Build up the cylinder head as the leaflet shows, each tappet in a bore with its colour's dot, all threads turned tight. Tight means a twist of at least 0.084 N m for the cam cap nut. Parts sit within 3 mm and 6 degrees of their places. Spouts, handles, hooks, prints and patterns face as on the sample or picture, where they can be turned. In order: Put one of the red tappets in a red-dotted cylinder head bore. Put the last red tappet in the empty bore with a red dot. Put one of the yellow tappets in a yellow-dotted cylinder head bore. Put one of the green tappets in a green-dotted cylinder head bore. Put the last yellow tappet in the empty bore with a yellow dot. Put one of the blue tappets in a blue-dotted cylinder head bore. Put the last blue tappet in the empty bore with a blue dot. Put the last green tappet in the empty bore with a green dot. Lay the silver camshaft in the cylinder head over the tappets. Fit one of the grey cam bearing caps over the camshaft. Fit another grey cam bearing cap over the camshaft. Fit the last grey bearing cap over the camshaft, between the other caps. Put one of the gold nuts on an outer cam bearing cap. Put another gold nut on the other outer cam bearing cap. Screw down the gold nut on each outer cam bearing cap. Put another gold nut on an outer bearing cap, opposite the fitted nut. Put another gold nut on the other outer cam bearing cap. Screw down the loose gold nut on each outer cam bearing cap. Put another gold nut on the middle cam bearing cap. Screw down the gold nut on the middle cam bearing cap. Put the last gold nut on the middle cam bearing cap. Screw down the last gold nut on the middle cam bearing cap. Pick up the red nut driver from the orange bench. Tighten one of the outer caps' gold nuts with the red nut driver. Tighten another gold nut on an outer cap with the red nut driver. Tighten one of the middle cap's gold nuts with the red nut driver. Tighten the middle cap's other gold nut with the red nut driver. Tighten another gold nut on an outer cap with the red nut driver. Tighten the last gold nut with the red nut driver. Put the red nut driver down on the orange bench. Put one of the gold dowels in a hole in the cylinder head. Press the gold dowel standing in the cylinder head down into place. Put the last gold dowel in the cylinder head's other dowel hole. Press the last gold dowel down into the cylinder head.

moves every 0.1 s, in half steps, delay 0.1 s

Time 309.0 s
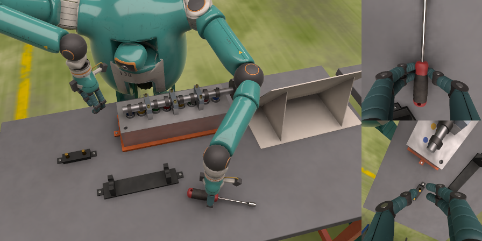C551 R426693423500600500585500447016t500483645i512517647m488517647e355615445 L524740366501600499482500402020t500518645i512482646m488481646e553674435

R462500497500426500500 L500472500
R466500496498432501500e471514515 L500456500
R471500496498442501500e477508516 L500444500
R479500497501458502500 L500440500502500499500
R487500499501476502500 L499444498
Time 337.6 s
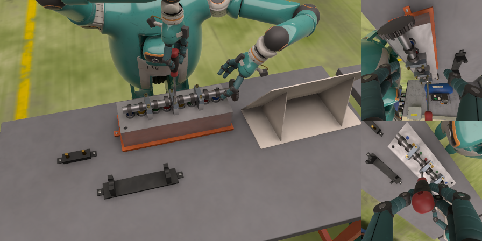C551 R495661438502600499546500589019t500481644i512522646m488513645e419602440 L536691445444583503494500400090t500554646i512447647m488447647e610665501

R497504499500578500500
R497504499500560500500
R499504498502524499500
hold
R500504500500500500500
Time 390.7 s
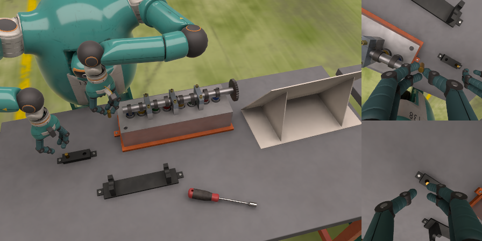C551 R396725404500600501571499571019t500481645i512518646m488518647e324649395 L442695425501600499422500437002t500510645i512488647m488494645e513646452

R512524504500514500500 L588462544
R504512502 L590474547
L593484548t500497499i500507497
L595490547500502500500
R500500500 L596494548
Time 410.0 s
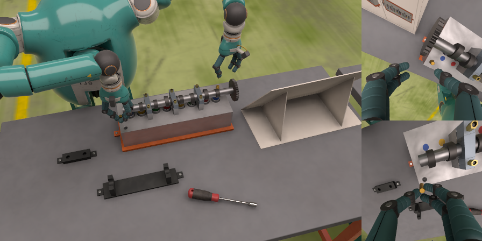C551 R449708421499600500600501500001t500490645i512512647m488504645e381641394 L541703475498600497421496439050t500534645i512467646m488467647e531629549

R504524499
R500510500
hold
hold
hold
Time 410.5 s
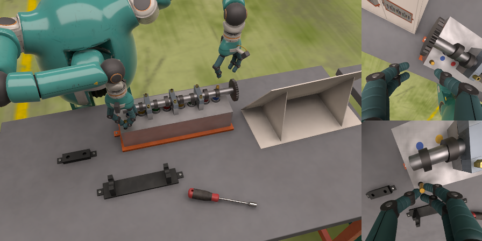C551 R450712422500600501600500499001t500490645i512512647m488504645e381643394 L541703475498600497421496439050t500534645i512467646m488467647e531629549

R496502498501500497500
R495506496
R495510496502502496500
R494512499502500496500
R496510501
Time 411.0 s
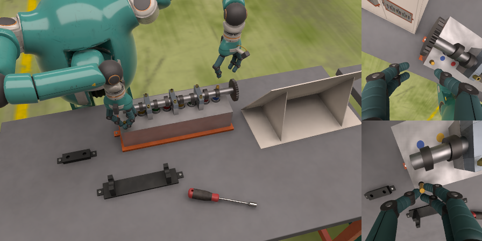C551 R449714421503600502600497499001t500490645i512512647m488504645e379645393 L541703475498600497421496439050t500534645i512467646m488467647e531629549

R500506500
hold
R500504500
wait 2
Rt500502500i500497499
Rt500501500i500499500
Rt500499500i500501500m500502500
Rt500497500i500503500m500503500
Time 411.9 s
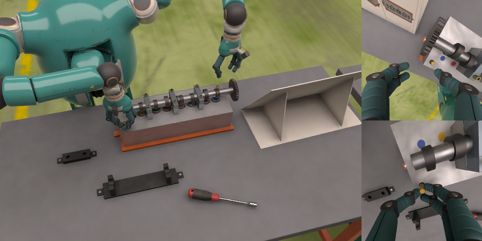C551 R449715421503600502600497499001t500489646i512512647m488504645e379645392 L541703475498600497421496439050t500534645i512467646m488467647e531629549

Rt500496499i500504499m500505500
Rt500492500i500508500m500512501
Rt500484500i500515500m500520501
Rt500481500i500518500m500523501
Rt500486500i500512500
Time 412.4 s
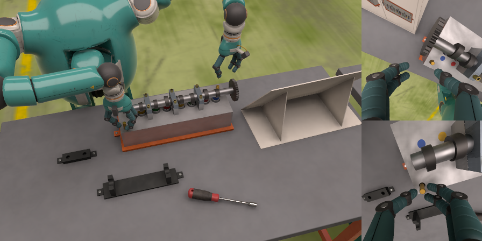C551 R449715421503600502600497499028t500476645i512524647m488520646e379645392 L541703475498600497421496439050t500534645i512467646m488467647e531629549

hold
Rm500504500
hold
R500496500
R500490500
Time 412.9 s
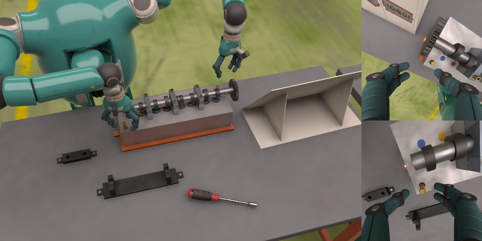C551 R449715421503600502600497499049t500466645i512533647m488532647e379645392 L541703475498600497421496439050t500534645i512467646m488467647e531629549

R500480500
R503474501
R516476502
R532486505499500503500
R542494508498500504500
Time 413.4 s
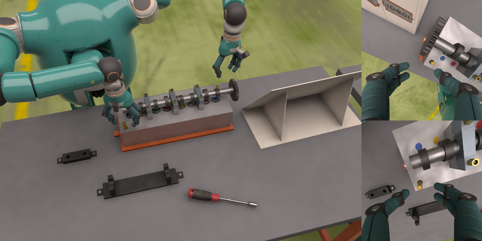C551 R453709421502600502600498499049t500466645i512533647m488533647e382642394 L541703475498600497421496439050t500534645i512467646m488467647e531629549

R543498510498500504500
R531500506
R516500502498500501500
hold
R500500500500500500500
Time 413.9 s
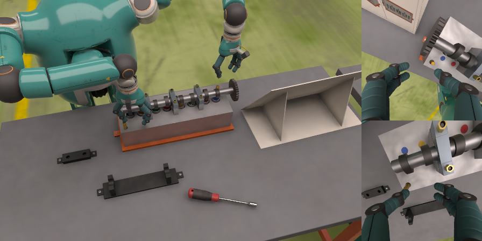C551 R459709423500600500600500499049t500466645i512533647m488533647e389643397 L541703475498600497421496439050t500534645i512467646m488467647e531629549

hold
hold
R500504500e500494500
R502508499
R502512499
R499512498
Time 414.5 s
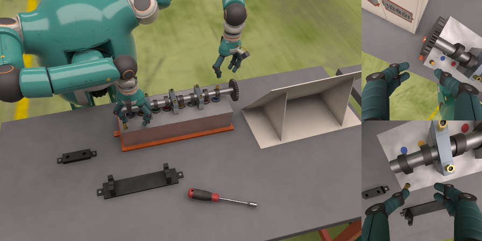C551 R459711422500600500600500499049t500466645i512533647m488533647e390642397 L541703475498600497421496439050t500534645i512467646m488467647e531629549

R499514498
R500518500
R500518500
Rt500498501
hold
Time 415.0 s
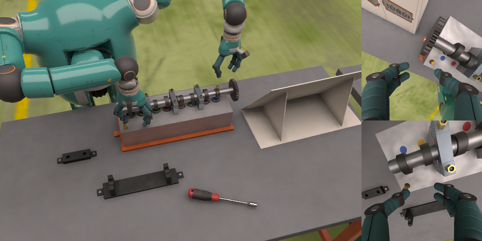C551 R460711423499600500600501499048t500467644i512533647m488533647e390643397 L541703475498600497421496439050t500534645i512467646m488467647e531629549

Rt500498502
Rt500497502
hold
R497518499t500497502
R497522499
R496526501t500496502
R497526499
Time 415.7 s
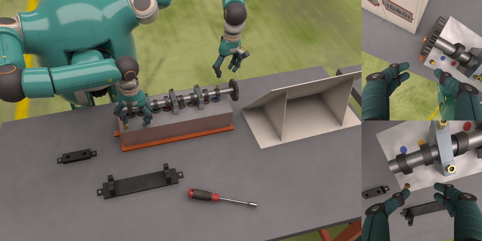C551 R459711423499600500600501499048t500467645i512533647m488533647e390643397 L541703475498600497421496439050t500534645i512467646m488467647e531629549

R497526499
hold
Rt500495503
Rt500494503
R494530499
R493536500
Rt500493502
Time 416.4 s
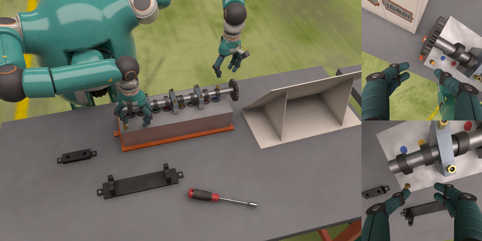C551 R459711423498600500600502499047t500468645i512533647m488533647e391643397 L541703476498600497421496439050t500534645i512467646m488467647e531629549

R494536499t500492502
Rt500491503
Rt500493502
hold
R496524498
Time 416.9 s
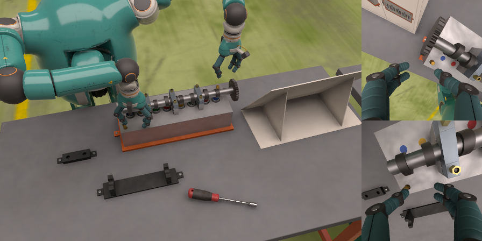C551 R459713423498600500600502499050t500465646i512533647m488533647e390644397 L541703475498600497421496439050t500534645i512467646m488467647e531629549

R496528498t500495501
R498532497
R498536497
hold
R496528498
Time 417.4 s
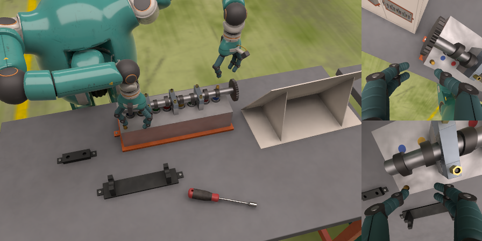C551 R459715423498600500600502499050t500465645i512533647m488533647e391645397 L541703475498600497421496439050t500534645i512467646m488467647e531629549

Rt500495502
hold
Rt500495502
R496528498
R496532498
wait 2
R497516499501500497500t500495502
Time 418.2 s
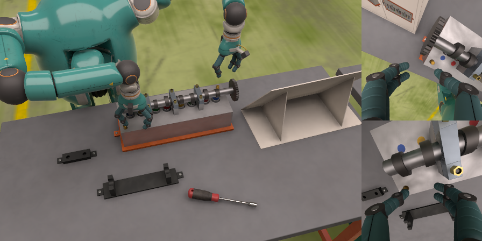C551 R459715423498600500600502499050t500466645i512533647m488533647e391645397 L541703476498600497421496439050t500534645i512467646m488467647e531629549

R500502500500500500500
R500496500
R500490500t500497500
R500474500t500503499
R500462500t500504499
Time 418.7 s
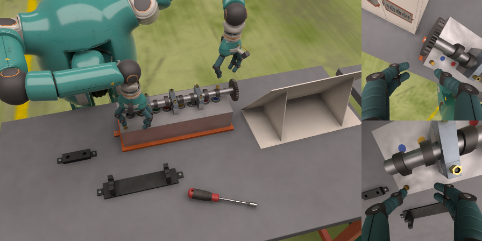C551 R459713422497600500600503499054t500461647i512533647m488533647e391644397 L541703475498600497421496439050t500534645i512467646m488467647e531629549

R500458500t500504499
R500462500e493476505
R500476500e496482505
R500490500
hold
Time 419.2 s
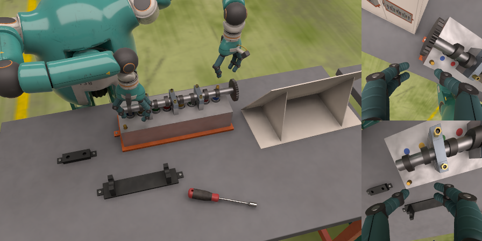C551 R459704422498600500600502499050t500466646i512533647m488533647e390639398 L541703475498600497421496439050t500534645i512467646m488467647e531629549

R500502500
hold
hold
R500508500
R500516500502500499500
R500528500501500497500
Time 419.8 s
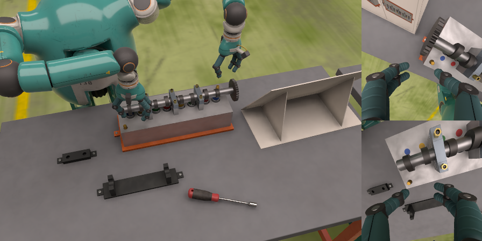C551 R459704422498600500600502499050t500466646i512533647m488533647e390640398 L541703475498600497421496439050t500534645i512467646m488467647e531629549

R499534498
R500538500501500497500
R500536500
R500528500
R498520501
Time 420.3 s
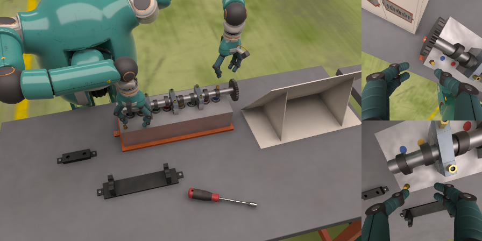C551 R459713422500600501600500499050t500466646i512533647m488533647e390645397 L541703475498600497421496439050t500534645i512467646m488467647e531629549

R498516501
R500512500
R500516500 L500502500
R499522498
R499524498501500497500
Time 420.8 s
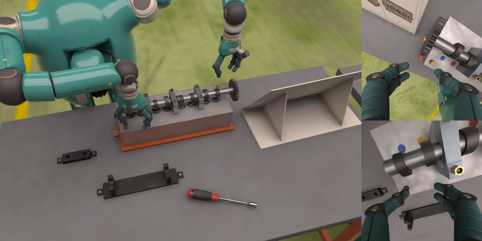C551 R459715423499600500600501499050t500466645i512533647m488533647e390646397 L541703475498600497421496439050t500534645i512467646m488467647e531629549

R499526498
R499528498
hold
hold
R499530498t500498503
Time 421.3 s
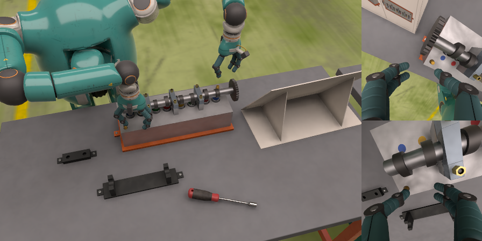C551 R459715423498600500600502499048t500467644i512533647m488533647e391646397 L541703476498600497421496439050t500534645i512467646m488467647e531629549

R499534498
R499538498
R499542498
R499544498t500497503
Rt500497504
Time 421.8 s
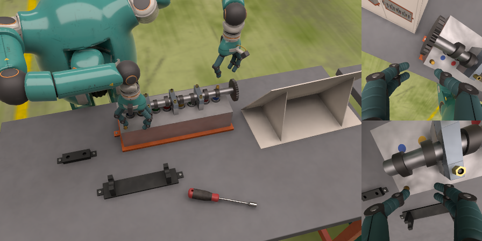C551 R459715423497600500600503499048t500467644i512533647m488533647e391646397 L541703476498600497421496439050t500534645i512467646m488467647e531629549

hold
hold
R502502496500500500500t500496504 L502502496t500508500i500491500m500491500
Lt500510500i500490500m500490500
Rt500495502 L502498499
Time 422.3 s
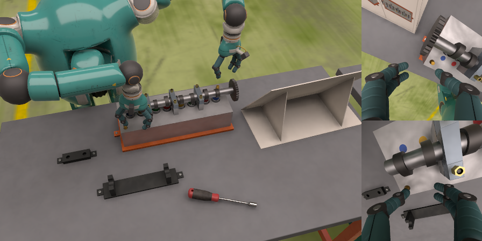C551 R460715422493600500600507499051t500464648i512533647m488533647e393646398 L541704475498600497421496439062t500540645i512461647m488461647e531629549

Rt500500499
hold
Ri500501500m500502500 Lm500499500
R500500500t500490499i500510500m500510500 L502498499
R500496500t500488499m500510500 L500490500
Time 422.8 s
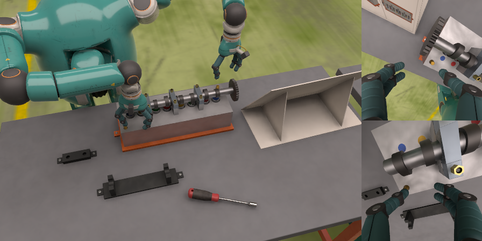C551 R459715422496600500600504499056t500462647i512535647m488535647e392646398 L541703475498600497421496439069t500544645i512457646m488458647e531629549

R500484500t500491499 L496476498
R497474499t500498499 L490466492
R491466497t500501500 L478460481502500499500
R483460492t500502500 L464460469
R467452486502500499500 L451462456503500501500
